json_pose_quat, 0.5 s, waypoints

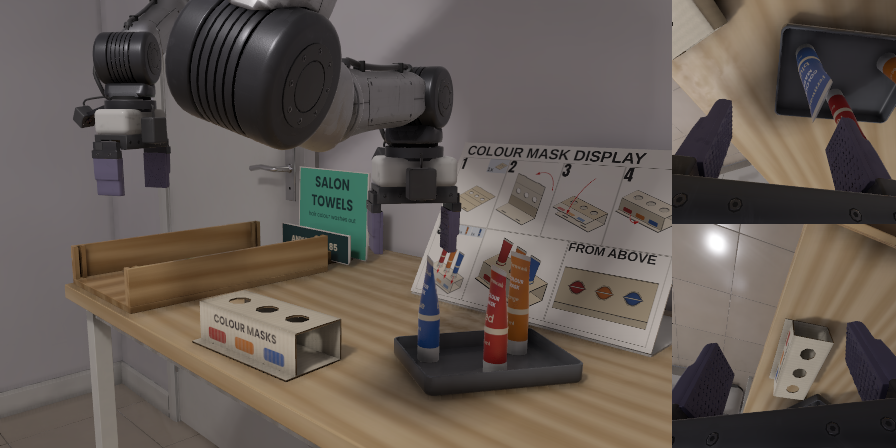R 372 -192 223, 0 0 -100, -44 -90 0, 94. L 8 -11 166, 0 0 -100, -100 -1 0, 79. Base. Camera 184 754 322, -10 -98 -17, -99 11 0
{"right": {"position": [0.372, -0.192, 0.223], "rotation": [0.000, -0.974, 0.226, -0.001], "gripper": 0.094}, "left": {"position": [0.008, -0.011, 0.166], "rotation": [0.000, -0.710, 0.704, -0.002], "gripper": 0.079}, "base": [0.000, 0.000, 0.000]}

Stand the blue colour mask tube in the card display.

{"right": {"position": [0.372, -0.192, 0.222], "rotation": [0.000, -0.974, 0.227, -0.001]}, "left": {"position": [-0.018, -0.012, 0.165], "rotation": [0.000, -0.683, 0.730, -0.003], "gripper": 0.070}}
